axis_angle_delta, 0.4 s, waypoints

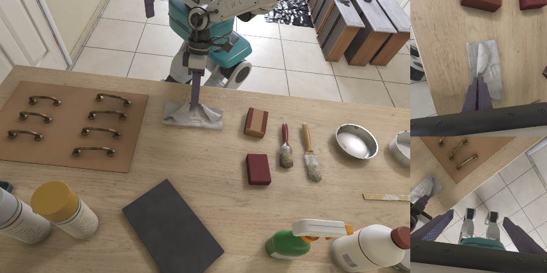R 366 69 250, 0 0 -100, 0 -100 0, 128. L 348 336 34, 23 24 -94, 67 66 34, 2. Camera 728 748 666, -41 -37 -83, -75 65 8

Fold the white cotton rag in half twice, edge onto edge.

right position: 0.0 0.1 0.0
left position: -0.3 -0.3 -1.0; rotation: -0.63 -0.76 -0.17 0.4; gripper: 2.0
